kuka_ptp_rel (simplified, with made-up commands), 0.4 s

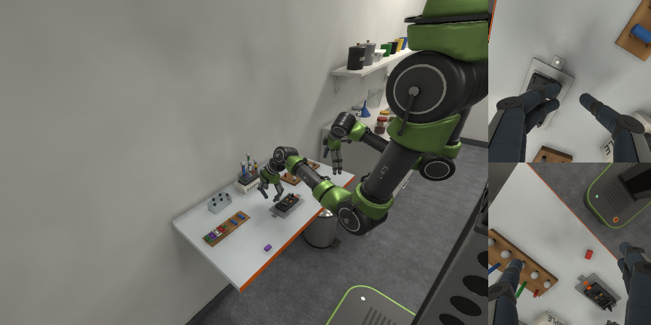R joints -17 -7 123 -33 -91 -131, 439 -173 1005, 0 0 -100, -77 64 0, 126, tips 0 -75 146, 12 74 147, -12 74 147. L joints -16 7 94 -24 -69 -140, 559 127 929, 0 -2 -100, 93 37 -1, 26, tips 0 22 146, 12 -21 146, -12 -21 146. Torso joints 748. Base. Camera 11 747 1611, 64 -57 -51, -70 -71 -9

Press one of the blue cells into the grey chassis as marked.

R: PTP_REL {A1 -0.04, A2 -0.05, A3 0.07, A4 -0.03, A5 -0.02, A6 0.03}
L: PTP_REL {A1 8.84, A2 10.45, A3 -17.20, A4 -10.15, A5 -11.89, A6 29.16}
L: GRIP(25.8)
